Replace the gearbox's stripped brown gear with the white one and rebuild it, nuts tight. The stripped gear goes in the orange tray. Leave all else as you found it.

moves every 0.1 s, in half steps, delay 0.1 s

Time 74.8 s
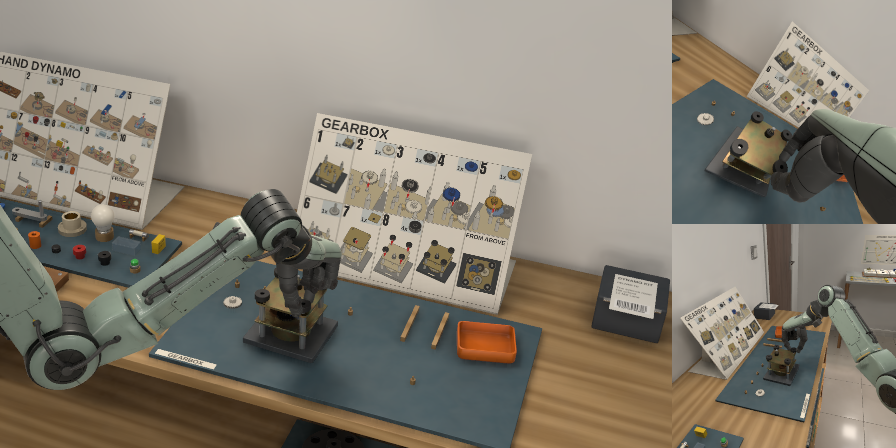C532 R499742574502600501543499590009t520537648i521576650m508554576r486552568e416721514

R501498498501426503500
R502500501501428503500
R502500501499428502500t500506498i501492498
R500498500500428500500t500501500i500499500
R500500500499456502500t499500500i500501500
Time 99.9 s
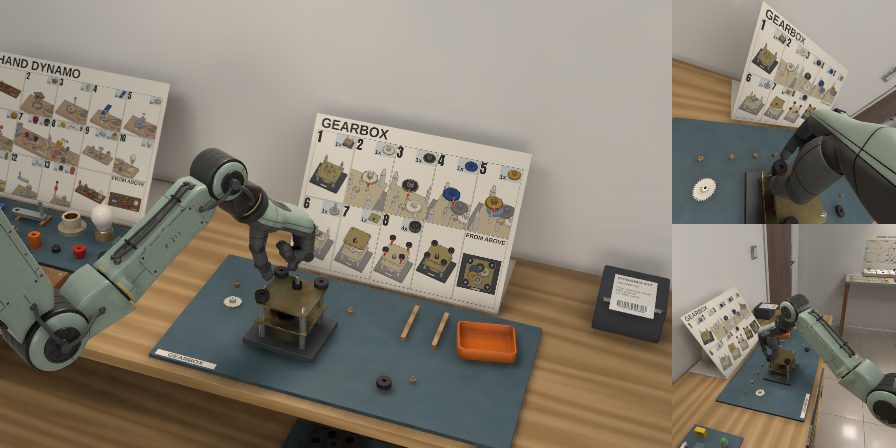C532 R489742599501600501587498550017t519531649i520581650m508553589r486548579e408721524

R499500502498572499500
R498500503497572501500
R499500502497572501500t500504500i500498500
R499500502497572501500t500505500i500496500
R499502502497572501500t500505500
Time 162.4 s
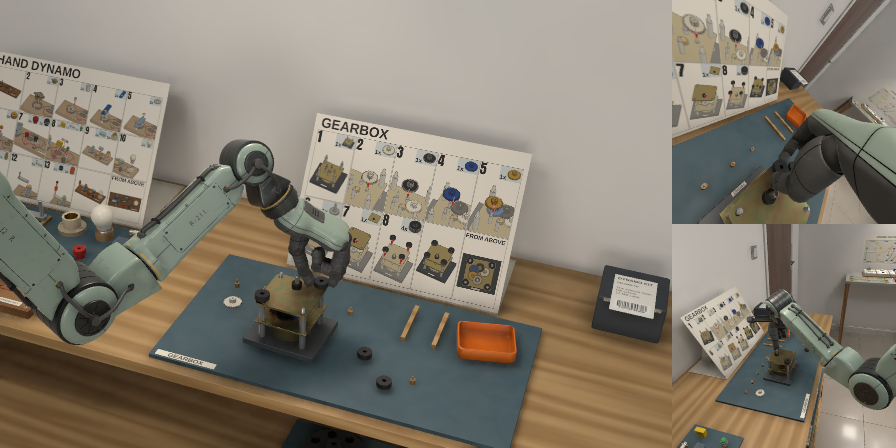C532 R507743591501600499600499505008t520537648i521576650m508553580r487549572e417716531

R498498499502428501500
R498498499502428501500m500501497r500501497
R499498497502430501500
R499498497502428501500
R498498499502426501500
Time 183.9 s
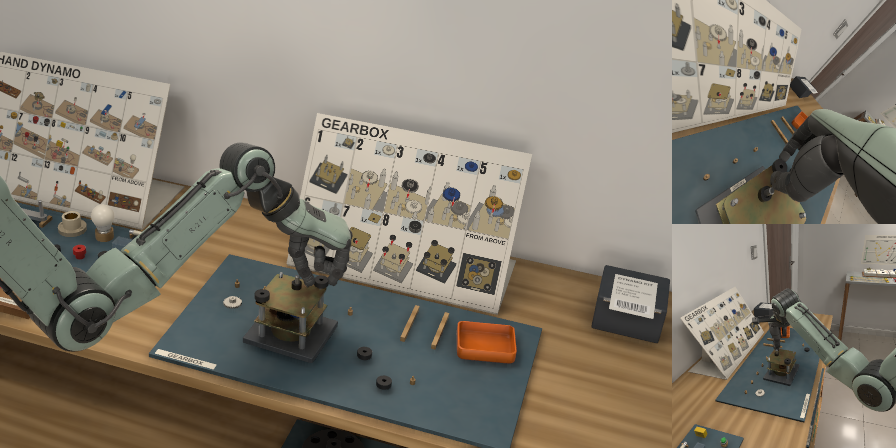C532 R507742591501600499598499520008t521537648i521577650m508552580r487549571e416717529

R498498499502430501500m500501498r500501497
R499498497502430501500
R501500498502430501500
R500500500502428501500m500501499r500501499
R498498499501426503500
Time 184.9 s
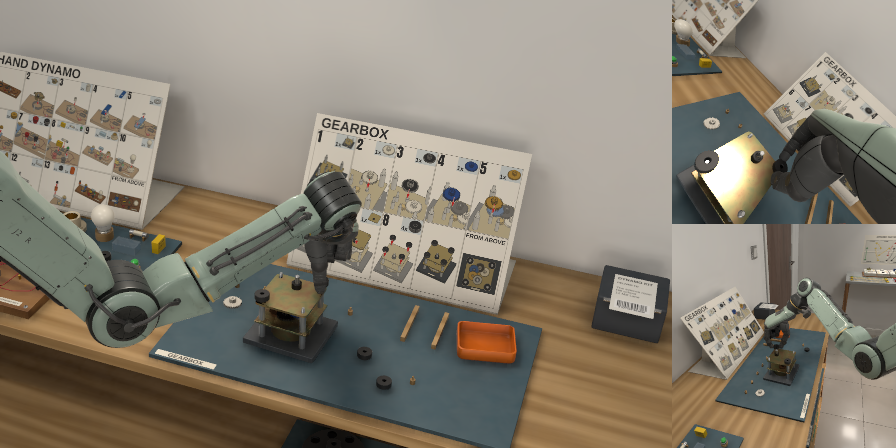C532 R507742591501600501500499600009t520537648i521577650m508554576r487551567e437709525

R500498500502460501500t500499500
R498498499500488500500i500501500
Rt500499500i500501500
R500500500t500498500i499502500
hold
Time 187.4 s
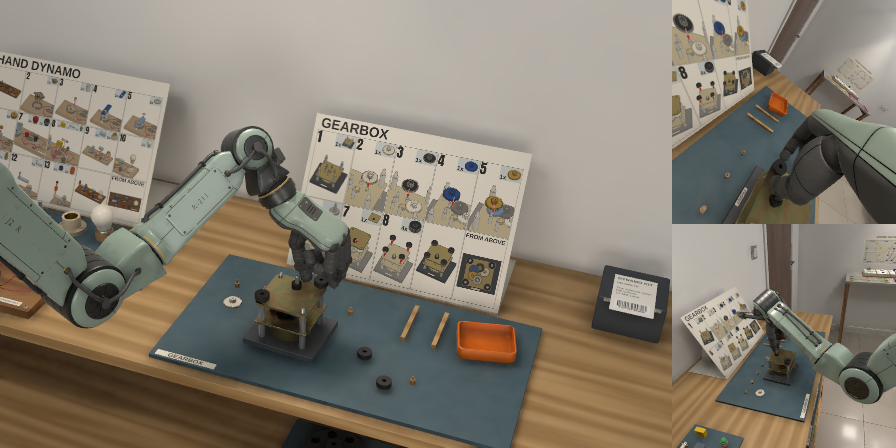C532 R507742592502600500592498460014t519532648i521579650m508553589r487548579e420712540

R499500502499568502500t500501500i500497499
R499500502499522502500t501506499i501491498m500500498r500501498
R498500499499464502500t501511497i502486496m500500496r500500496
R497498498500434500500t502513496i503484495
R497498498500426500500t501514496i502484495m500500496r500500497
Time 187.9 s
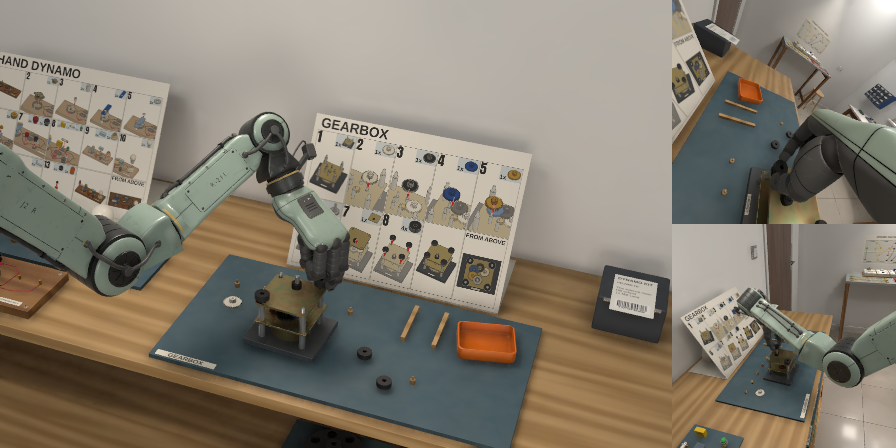C532 R507742592501600499576499436009t520536648i521576650m508553587r487549577e424707546

R498500499500426500500m500500496r500500497
R498500499500426500500m500500496r500500497
R498498499501426498500i503484495m500500496r500501497
R498498499503426499500m500500496r500501497
R499500497502428501500
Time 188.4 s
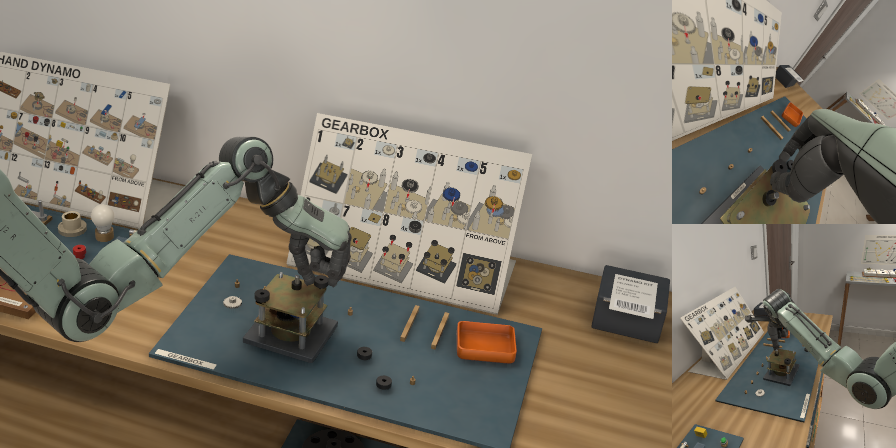C532 R507742592502600499600498500008t520537648i521576650m508553581r487549572e417716532

R498500499502430501500m500500497r500501497
R498498499502430501500
R499498497502430501500m500501498r500501498
R499500497502428501500
R499500497500426500500r500501499
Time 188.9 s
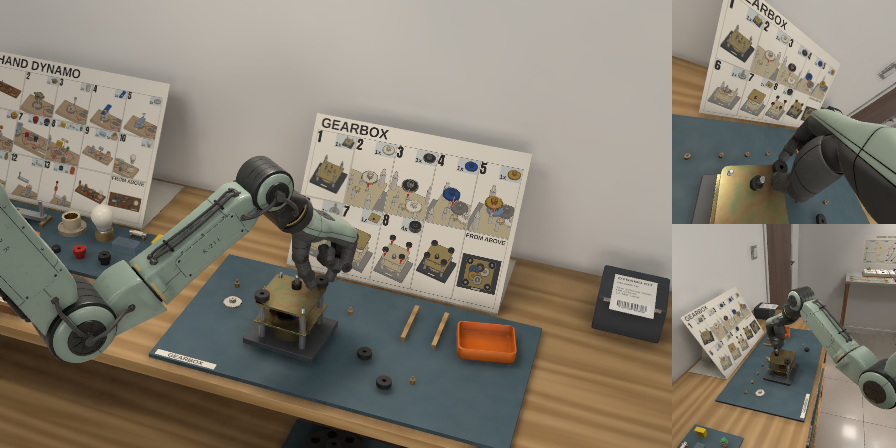C532 R507742591501600500578499562008t519537648i521576650m509553576r487550568e419718524

R501498498500426500500
R501498498502428501500
R501496498502426501500
R501496498502426501500
R501496498501426503500
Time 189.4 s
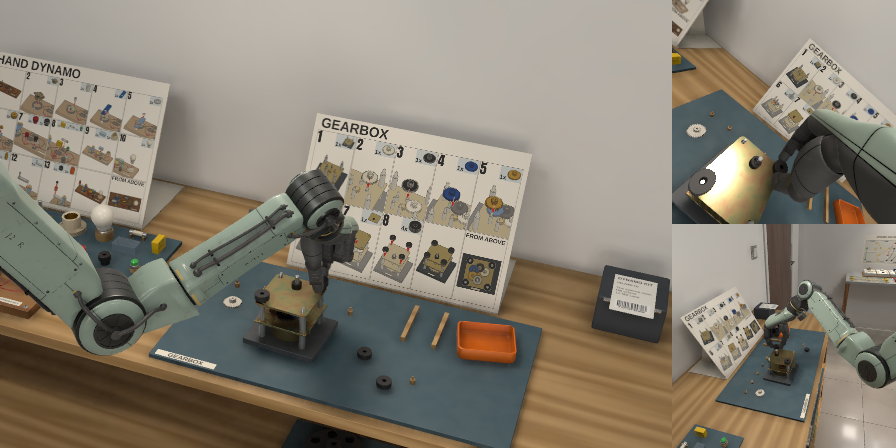C532 R507742591501600501520499598009t519537648i521576650m508554576r487551567e432712524

R503496499501428503500
R503494499502446501500
R501494498500476500500
Rt503513496
hold
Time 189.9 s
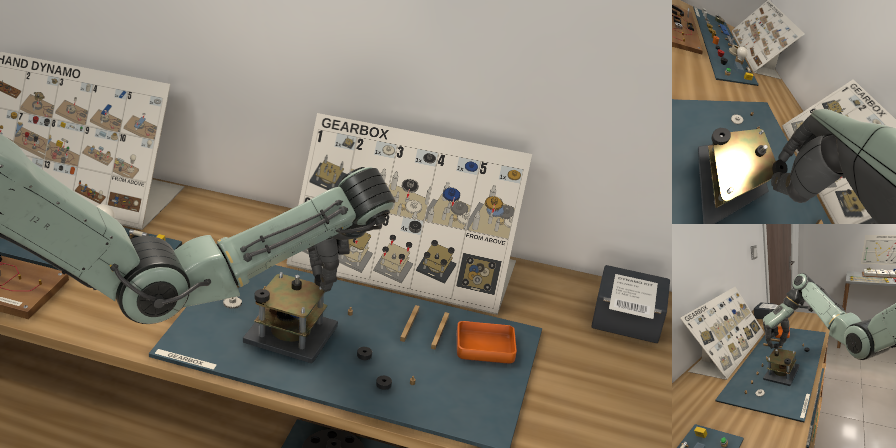C532 R507741591500600502468498595009t519537648i521576650m508554576r487551567e445702528

R500498500
hold
hold
hold
hold
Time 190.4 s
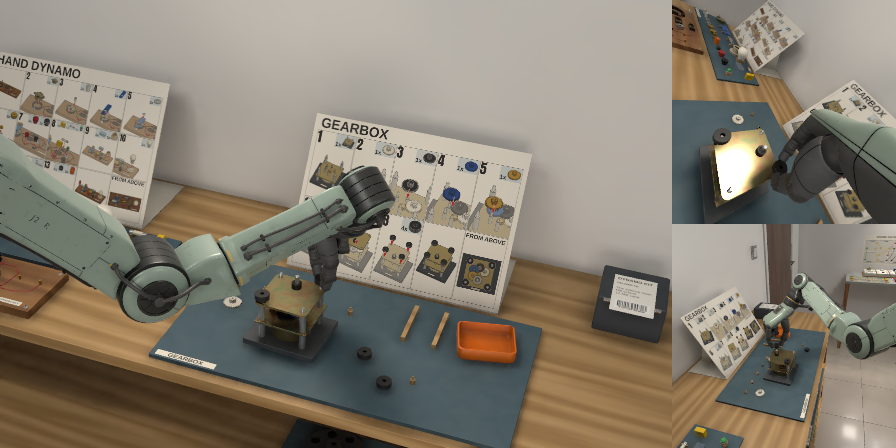C532 R507741591499600501468499595009t520536648i522575650m508554576r487551567e445701528

R500492500
R501486498
R505486496500506500500
R512492491500512500500
R521502484500522500500
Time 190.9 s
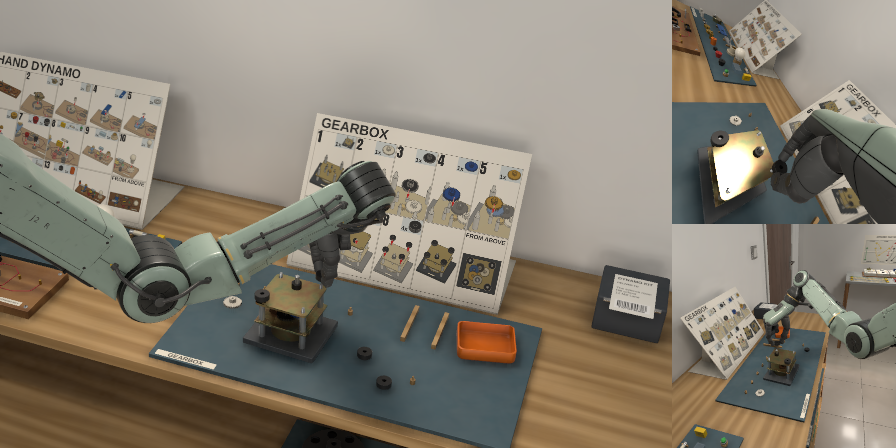C532 R508738591500600501472499596009t520536648i522575650m508554576r487551567e446701528

R529512478500532500500
R537522473500540500500
R544526468500546500500t503514497
R545530467501550498500
R545532467501552498500
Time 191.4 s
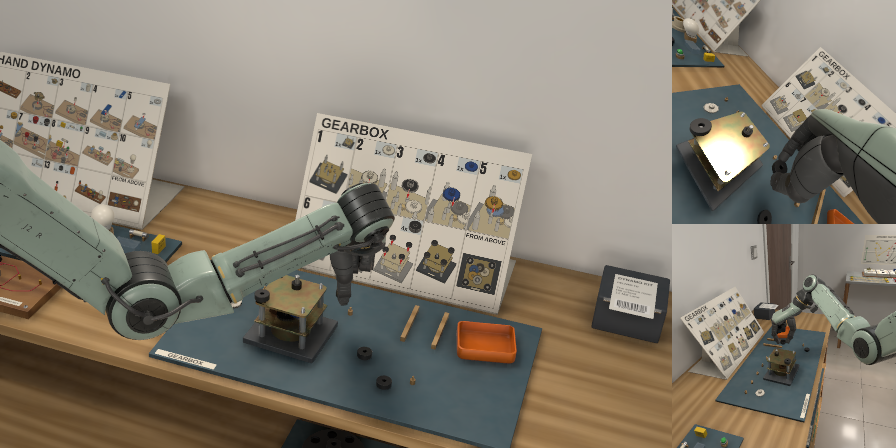C532 R518743583499600501507499600009t520536648i522575650m508554576r487551567e443705523

R544534465501552498500
R545534467499552497500
R546534465498552499500
R548532466498552499500
R543532470499550497500
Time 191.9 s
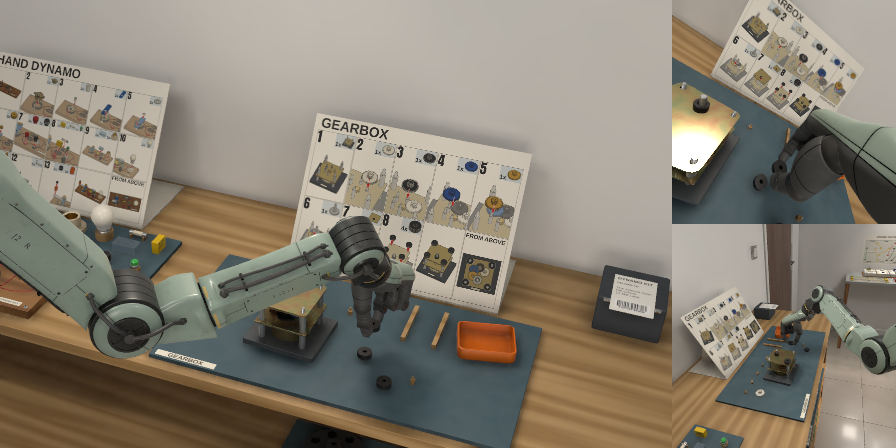C532 R531753574500600502555499584009t521536649i522575650m508554576r487551567e438709518

R537530473499544497500
R528526480499534497500
R520522486499524497500
R511526493
R504528498t502515496i501486496
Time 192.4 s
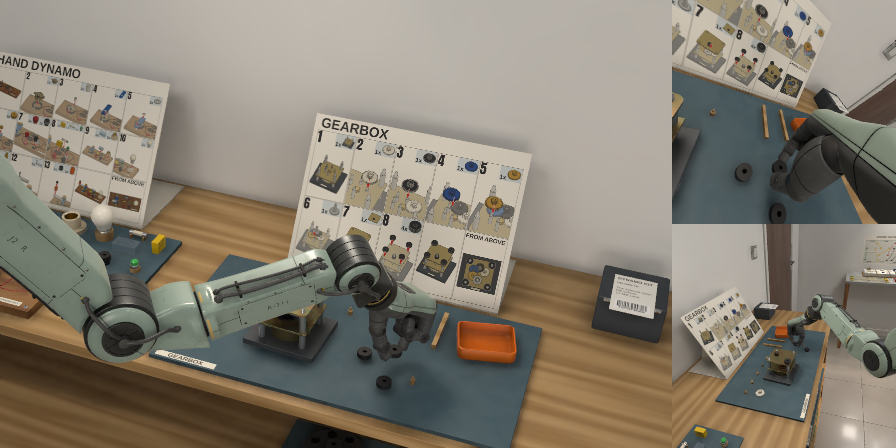C532 R539760567501600501579498562009t521536649i522575650m508554576r487551567e436711518

R500522500
R499516502
R499508502
hold
R500500500500502500500
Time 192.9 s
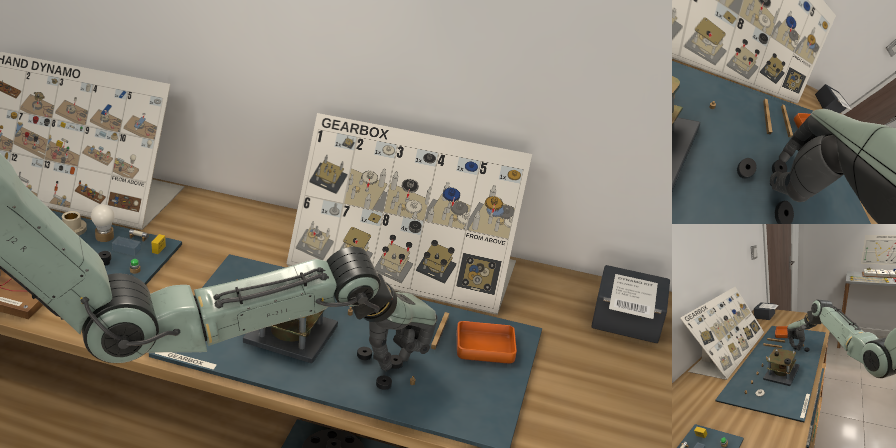C532 R539765567501600501579498562009t521536648i521576650m509554576r487551567e436711518

hold
R498500499500500500500
Rt501511497i502489497
Rt500504499i500496499
Rt500499500i500501500
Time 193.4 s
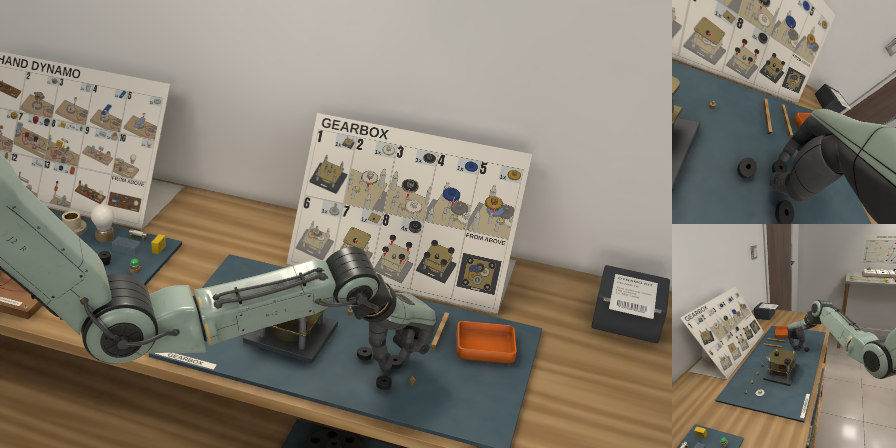C532 R539765567501600501579498561009t521536649i521576650m509554576r487551567e436711518

hold
Rt500499500
Ri500501500
Rt500497500i499503500
Rt500496500i499504500
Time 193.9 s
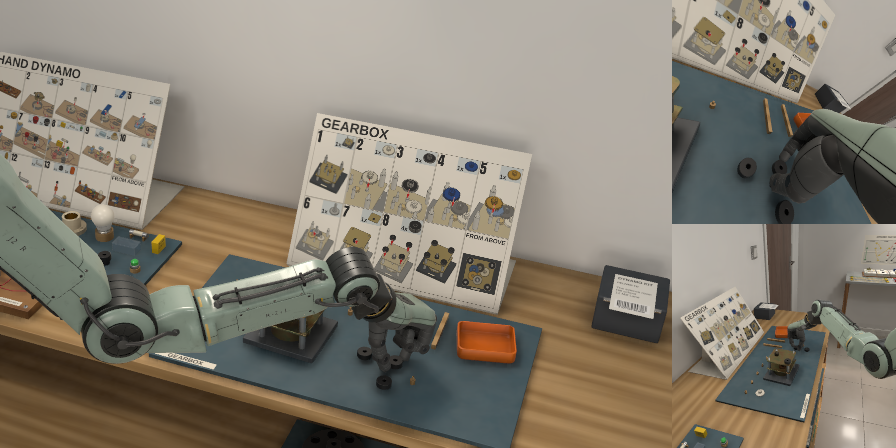C532 R539765567501600501579498561013t520534649i521578650m509554576r487551567e436711518

Rt500497500m500499503r500499502
Rm500499507r500499506
Rm500500507r500497508
Rm500500503r500498508
R500498500t499500500m499498505r500499506
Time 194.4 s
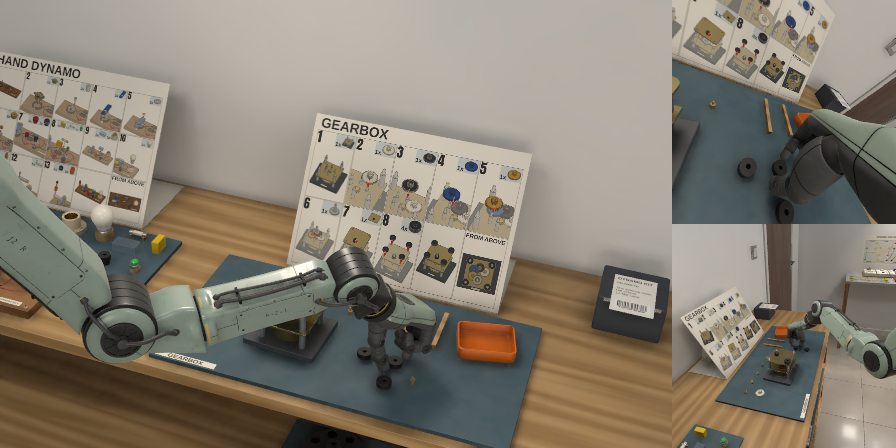C532 R539765567501600501579498561017t520531649i520582650m509553583r487549575e436711518

R500490500m499499506
R500480500t500499500i500501500m500500506
R492470502500504500500t500497500i500503500m500501502r500500501
R481464505500510500500m500501502
R459460510500522500500
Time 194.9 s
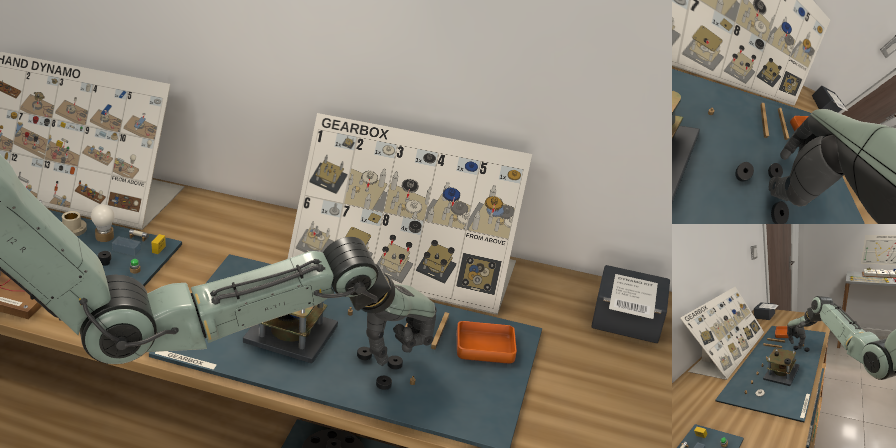C532 R538760568502600501580498559020t519529649i520584650m508552589r487548579e435711518

R441454514500536500500t500499500m500500501
R424448518500546500500
R416444520499550502500
R416444520499550502500
R416446520499552502500
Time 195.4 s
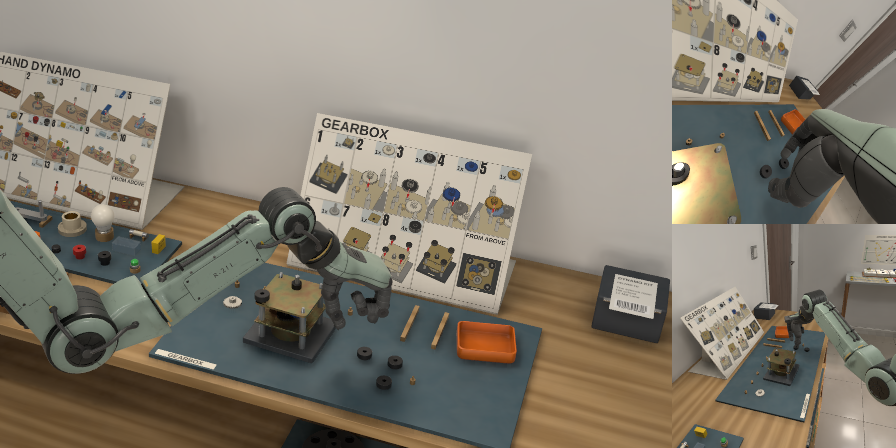C532 R519746572502600501597498525022t519528649i520585650m508552590r487548580e421718520

R415460522499550502500
R414474523499546502500
R408486522498546503500
R405492523498548503500
R418494521499542502500
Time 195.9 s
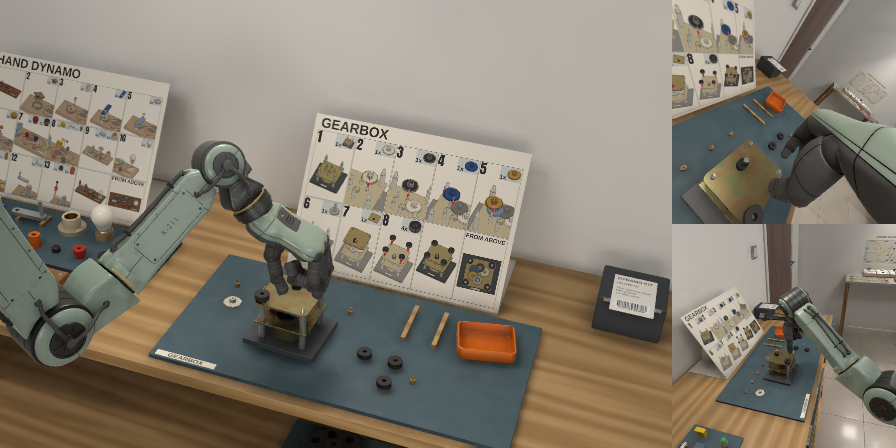C532 R495737578502600501598498478022t519528649i520585650m508552590r487548580e410721525

R435496515499532502500
R456500511498522503500
R474500508498514503500
R488500505
R496500502499502502500
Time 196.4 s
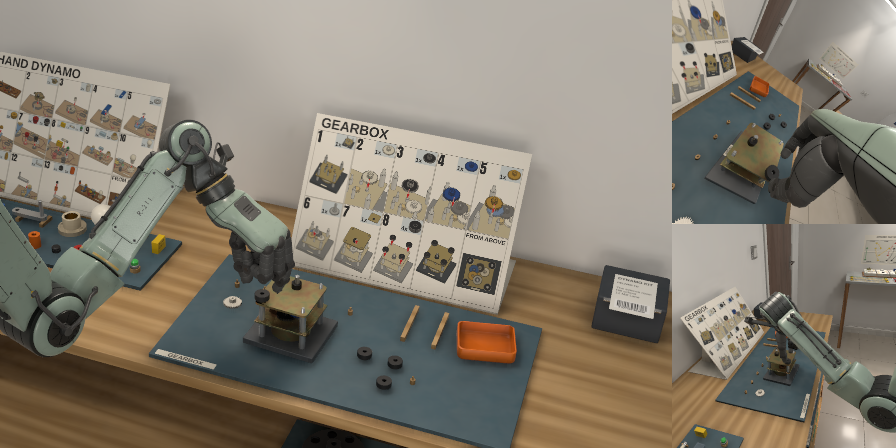C532 R482737581502600500590498456022t519528649i520585650m508552590r487548580e406720530

hold
hold
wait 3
R500508500t500503500i500496500
R499514502t500504499i500495499m500500499
R497520501t500501500i500497500m499500500
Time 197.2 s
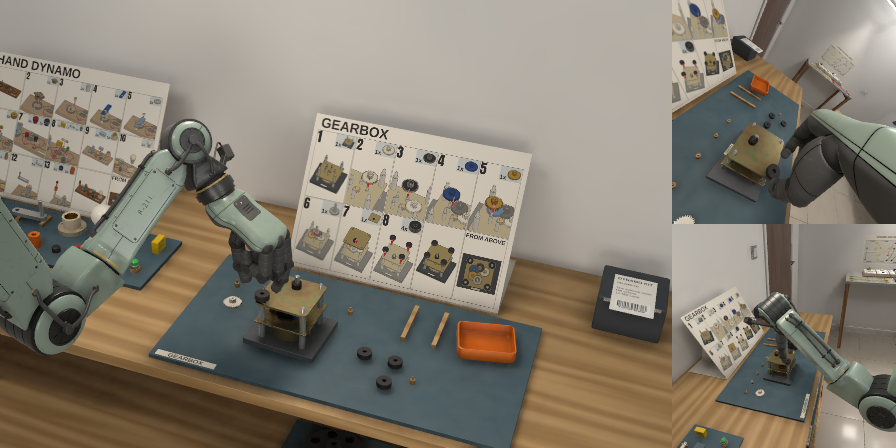C532 R482737581501600499589498455021t519528649i520584650m508552590r487548580e406720530

R500524500t500501500m500501500
R500520500
R500514500i500497499
R500508500t500503500i500494500
Rt500504500m500499500
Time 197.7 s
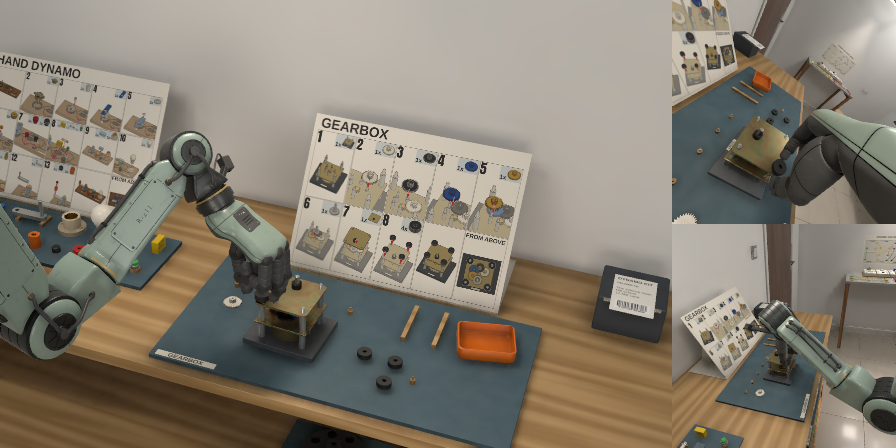C532 R481743581501600499589498455017t519530648i520581650m508553589r487548580e404721529

Rt500504500i500501500
Rt500504500
Rt500499500i501496499
Rt500503499i501491498m500500499r500500499
Rt501508498i502485497m500500496r500500496
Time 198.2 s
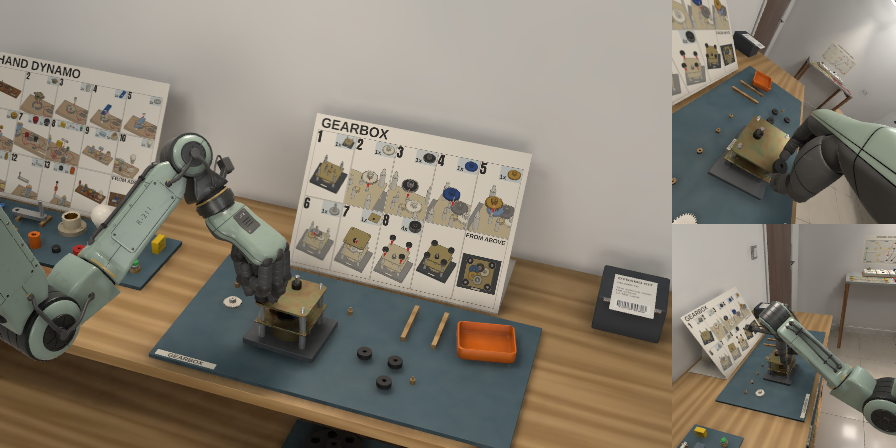C532 R481743581502600499589498455011t520535648i521579650m508552589r487548580e404721529

Rt501513496i502482495
Rm500500496r500500496
R496500502500494500500m500500496r500500497
R497500501500470500500m500500496r500500497
R497498501500444500500t501511497m500500496r500501497
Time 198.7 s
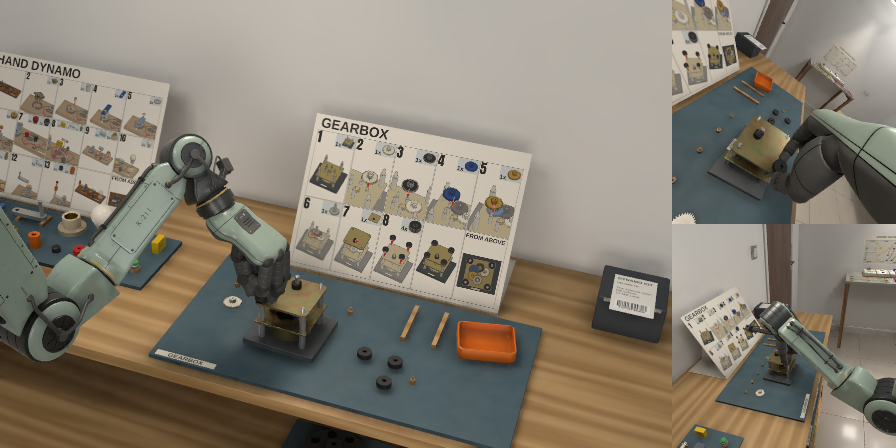C532 R482743581502600499591498460008t520537647i521577650m508552583r487549574e404721528

R497498501500432500500m500500496r500501497
R497500501502428501500
R497500501502428501500m500500497r500501497
R498500499503428499500
R498500499503428499500m500501498r500501498
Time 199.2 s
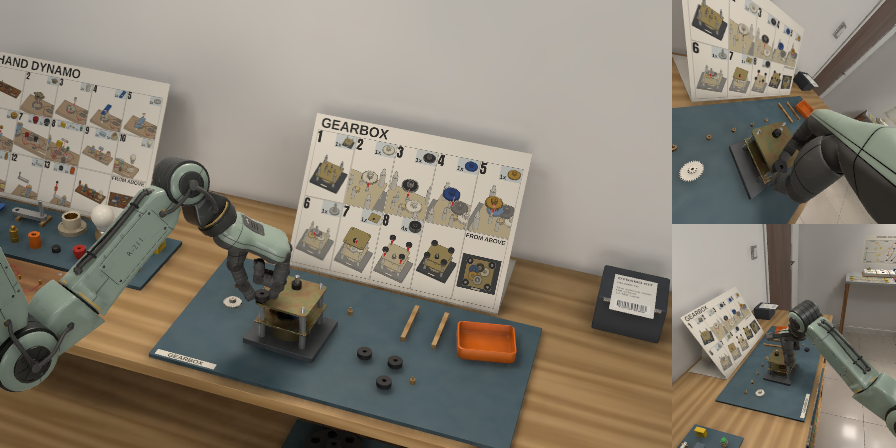C532 R482743581501600500597499523008t519537648i521576650m508552578r487550569e399725516

R497498501500428500500
R497500501500428500500m500501499r500501499
R498500499502430501500
R498500499502430501500
R498500499502428501500
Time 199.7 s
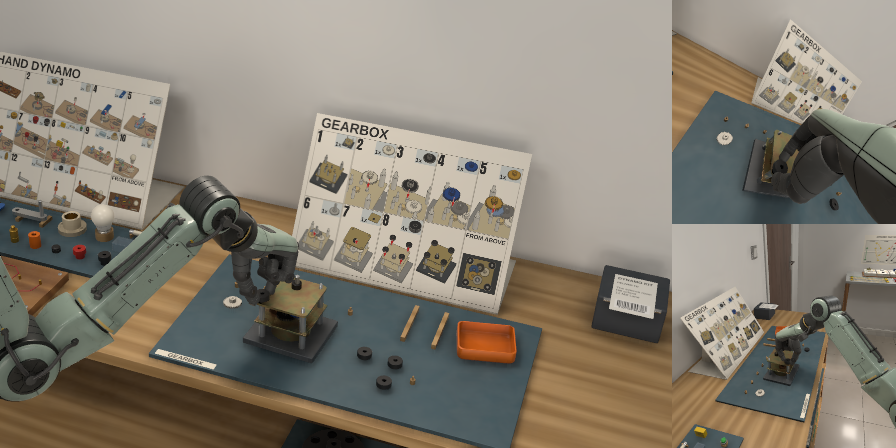C532 R482743581501600501561498579009t519537648i521576650m508554576r487551568e401725512

R498500499502430501500
R500500500500430500500
R500500500499430502500
R500500500499430502500t502509498i502488497
R500500500500430500500t501503499i501496499
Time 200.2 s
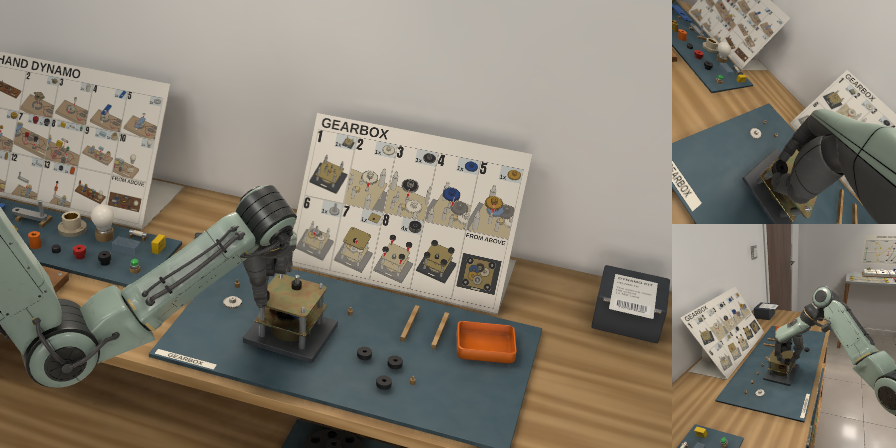C532 R482743581500600502497498600009t519537648i521576650m508554576r487551567e415721516

R500500500500440500500t500500499i500501500
R500500500499492502500t499500500
R498500499499546502500t499500500i500501500
R497498498500570500500t500499500
R498498499501574498500t501498500i500502500
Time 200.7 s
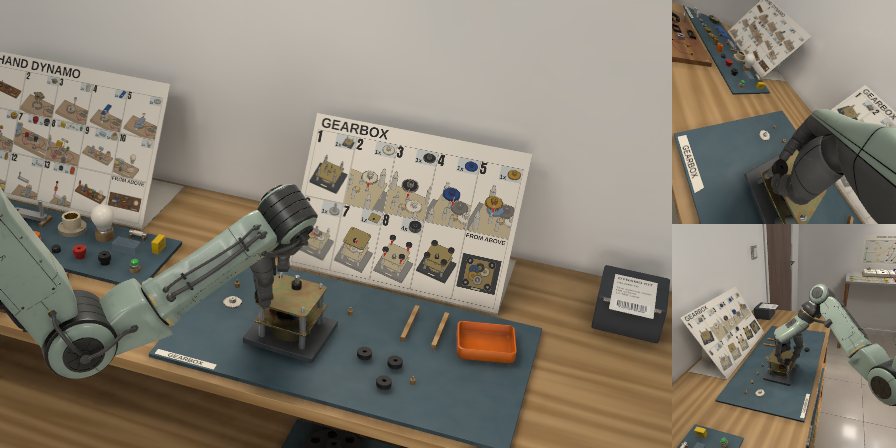C532 R482743581499600501489498599012t518535648i521578650m508554576r487551567e421719518

R499498502501572498500
R500500500500572500500t500499500
R500500500500572500500i499501500m500499503r500499503
R500500500499572497500t500499501m500500507r500499506
R497498501499572497500m500500507r500499506
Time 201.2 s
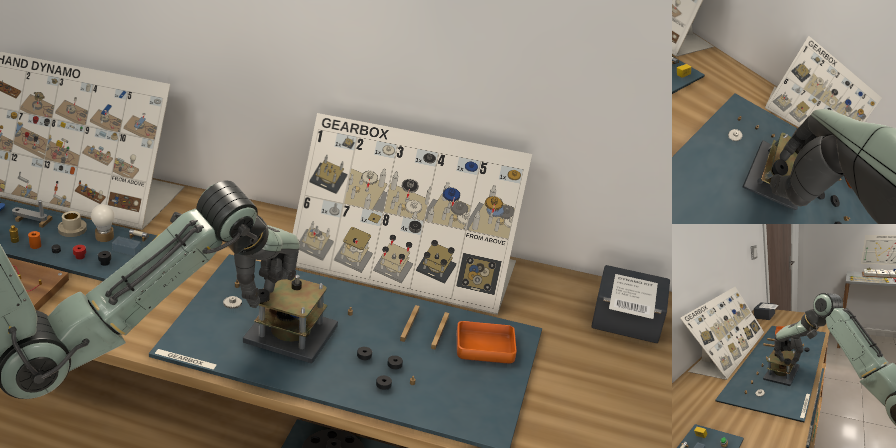C532 R482743581500600502556499583014t519533648i520580650m509553578r487551569e405724513

R497498501499570497500t501499501m500500504r500499507
R499498502499570497500m499500503r500499506
R500500500500570500500m499500503r500499504
R500500500500570500500r500499502
R499500502498570499500t500501500i500498500m500500505r500499501
